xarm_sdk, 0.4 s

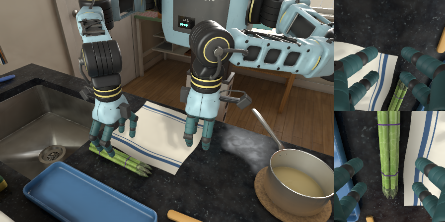R 566 -23 88, -1 0 -100, -100 3 1, 64, tips 19 -40 131, 19 40 131, -19 40 131, -19 -40 131. L 498 173 131, 0 0 -100, 98 20 0, 28, tips 19 22 132, 19 -22 131, -19 -22 131, -19 22 131. Base. Camera 881 293 485, -71 -39 -58, -48 88 1
right.set_servo_cartesian([566.3, -23.4, 88.0, 179.6, 0.0, -91.9])
right.set_gripper_position(484)
right.move_thumb(18.6, -40.1, 130.9)
right.move_index(18.6, 39.7, 131.3)
right.move_middle(-18.6, 39.7, 131.3)
right.move_ring(-18.6, -39.7, 131.3)
left.set_servo_cartesian([498.2, 173.2, 130.7, -179.9, -0.2, 101.5])
left.set_gripper_position(212)
left.move_thumb(18.6, 22.2, 131.5)
left.move_index(18.6, -21.9, 131.2)
left.move_middle(-18.6, -21.9, 131.2)
left.move_ring(-18.6, 22.4, 131.1)
base.move(0.0, 0.0, 0.0)

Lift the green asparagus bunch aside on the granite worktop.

right.set_servo_cartesian([566.6, -23.2, 86.7, 180.1, -0.2, -91.7])
right.set_gripper_position(488)
right.move_thumb(18.6, -39.6, 130.9)
right.move_index(18.6, 40.0, 131.3)
right.move_middle(-18.6, 40.0, 131.3)
right.move_ring(-18.6, -40.0, 131.3)
left.set_servo_cartesian([498.3, 172.3, 126.5, -179.8, -0.1, 88.5])
left.set_gripper_position(215)
left.move_thumb(18.6, 22.4, 131.6)
left.move_index(18.6, -22.3, 131.3)
left.move_middle(-18.6, -22.3, 131.3)
left.move_ring(-18.6, 22.3, 131.3)
base.move(0.0, 0.1, 0.0)
